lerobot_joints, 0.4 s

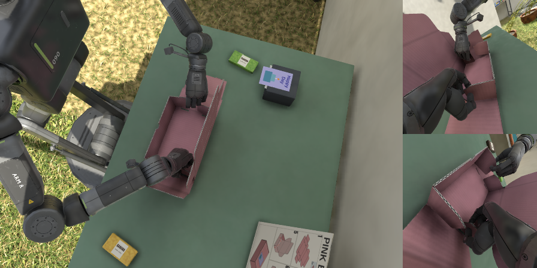R joints 35 41 -58 97 57 -53 -53, 442 -146 33, 36 -17 -92, 3 99 -17, 0, tips 19 35 107, 20 49 108, 6 46 62, -10 43 56, -22 42 51. L joints 29 42 -55 95 92 -43 -51, 391 90 50, -1 -29 -96, -30 91 -28, 0, tips 18 -36 105, 21 -51 107, 6 -44 73, -10 -40 64, -22 -39 58. Torso joints 377. Base. Camera 544 -383 1153, -7 32 -94, 96 29 3
{"right_j1.pos": 34.7, "right_j2.pos": 40.8, "right_j3.pos": -58.4, "right_j4.pos": 97.5, "right_j5.pos": 56.9, "right_j6.pos": -52.7, "right_j7.pos": -53.2, "right_grip.pos": 0, "right_thumb_x.pos": 18.8, "right_thumb_y.pos": 34.6, "right_thumb_z.pos": 106.9, "right_index_x.pos": 19.7, "right_index_y.pos": 49.4, "right_index_z.pos": 107.9, "right_middle_x.pos": 6.4, "right_middle_y.pos": 46.4, "right_middle_z.pos": 61.6, "right_ring_x.pos": -9.9, "right_ring_y.pos": 43.1, "right_ring_z.pos": 56.1, "right_little_x.pos": -21.8, "right_little_y.pos": 41.5, "right_little_z.pos": 51.3, "left_j1.pos": 29.5, "left_j2.pos": 42.5, "left_j3.pos": -54.9, "left_j4.pos": 94.6, "left_j5.pos": 92.1, "left_j6.pos": -43.3, "left_j7.pos": -51.3, "left_grip.pos": 0, "left_thumb_x.pos": 18.3, "left_thumb_y.pos": -36.5, "left_thumb_z.pos": 105.4, "left_index_x.pos": 20.7, "left_index_y.pos": -50.9, "left_index_z.pos": 107.5, "left_middle_x.pos": 6.2, "left_middle_y.pos": -43.6, "left_middle_z.pos": 72.6, "left_ring_x.pos": -10.0, "left_ring_y.pos": -40.2, "left_ring_z.pos": 64.4, "left_little_x.pos": -21.7, "left_little_y.pos": -39.4, "left_little_z.pos": 58.1, "t1.pos": 377.4, "forward.pos": 0.0, "left.pos": 0.0, "turn_left.pos": 0.0}

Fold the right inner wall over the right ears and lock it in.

{"right_j1.pos": 34.8, "right_j2.pos": 40.4, "right_j3.pos": -58.6, "right_j4.pos": 96.5, "right_j5.pos": 57.4, "right_j6.pos": -52.6, "right_j7.pos": -53.9, "right_grip.pos": 0, "right_thumb_x.pos": 18.7, "right_thumb_y.pos": 48.5, "right_thumb_z.pos": 99.4, "right_index_x.pos": 21.4, "right_index_y.pos": 38.5, "right_index_z.pos": 100.3, "right_middle_x.pos": 6.4, "right_middle_y.pos": 45.5, "right_middle_z.pos": 62.5, "right_ring_x.pos": -10.0, "right_ring_y.pos": 43.0, "right_ring_z.pos": 55.8, "right_little_x.pos": -21.3, "right_little_y.pos": 41.0, "right_little_z.pos": 52.0, "left_j1.pos": 29.8, "left_j2.pos": 39.7, "left_j3.pos": -54.6, "left_j4.pos": 89.2, "left_j5.pos": 93.8, "left_j6.pos": -44.0, "left_j7.pos": -55.6, "left_grip.pos": 0, "left_thumb_x.pos": 19.3, "left_thumb_y.pos": -47.5, "left_thumb_z.pos": 99.4, "left_index_x.pos": 21.5, "left_index_y.pos": -40.7, "left_index_z.pos": 100.8, "left_middle_x.pos": 6.1, "left_middle_y.pos": -43.8, "left_middle_z.pos": 68.2, "left_ring_x.pos": -9.9, "left_ring_y.pos": -40.2, "left_ring_z.pos": 60.5, "left_little_x.pos": -20.5, "left_little_y.pos": -40.4, "left_little_z.pos": 55.4, "t1.pos": 377.2, "forward.pos": 0.0, "left.pos": 0.0, "turn_left.pos": 0.0}
